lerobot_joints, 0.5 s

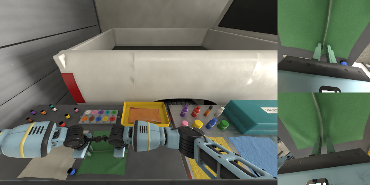R joints 65 -2 -89 86 53 -89 -2, 317 95 14, 0 0 -100, 100 0 0, 17. L joints 85 60 -114 120 60 -63 -21, 315 288 13, 0 1 -100, -100 2 0, 17. Torso joints 500. Base. Head 0 40. Camera 121 -1 635, 77 0 -64, 0 -100 0
{"right_j1.pos": 64.8, "right_j2.pos": -1.9, "right_j3.pos": -89.3, "right_j4.pos": 86.2, "right_j5.pos": 53.1, "right_j6.pos": -89.3, "right_j7.pos": -1.8, "right_grip.pos": 15, "left_j1.pos": 85.3, "left_j2.pos": 60.1, "left_j3.pos": -114.3, "left_j4.pos": 120.4, "left_j5.pos": 60.1, "left_j6.pos": -62.7, "left_j7.pos": -21.4, "left_grip.pos": 16, "t1.pos": 499.9, "forward.pos": 0.0, "left.pos": 0.0, "turn_left.pos": 0.0, "pan.pos": -0.1, "tilt.pos": 40.0}

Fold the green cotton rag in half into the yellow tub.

{"right_j1.pos": 64.7, "right_j2.pos": -2.0, "right_j3.pos": -89.5, "right_j4.pos": 85.9, "right_j5.pos": 53.0, "right_j6.pos": -89.3, "right_j7.pos": -1.9, "right_grip.pos": 11, "left_j1.pos": 85.1, "left_j2.pos": 60.0, "left_j3.pos": -114.3, "left_j4.pos": 119.9, "left_j5.pos": 60.2, "left_j6.pos": -62.4, "left_j7.pos": -21.8, "left_grip.pos": 11, "t1.pos": 499.6, "forward.pos": 0.0, "left.pos": -0.1, "turn_left.pos": 0.0, "pan.pos": -0.2, "tilt.pos": 40.0}
